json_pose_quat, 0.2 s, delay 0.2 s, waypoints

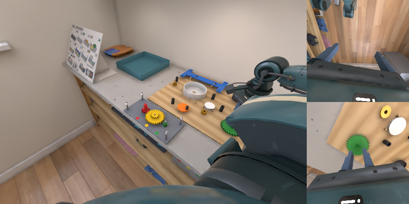R 170 -516 76, 0 0 -100, 88 -48 0, 28. L 290 269 150, 0 0 -100, 0 100 0, 110. Base. Head -36 42. Camera 97 -49 457, 60 -44 -67, -59 -81 0
{"right": {"position": [0.170, -0.516, 0.076], "rotation": [0.001, 0.859, 0.512, 0.001], "gripper": 0.028}, "left": {"position": [0.290, 0.269, 0.150], "rotation": [0.000, 0.000, 1.000, 0.000], "gripper": 0.110}, "base": [0.000, 0.000, 0.000], "head": [-0.629, 0.730]}

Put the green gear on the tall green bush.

{"right": {"position": [0.170, -0.516, 0.046], "rotation": [-0.001, 0.857, 0.515, 0.001]}, "left": {"position": [0.289, 0.268, 0.150]}}
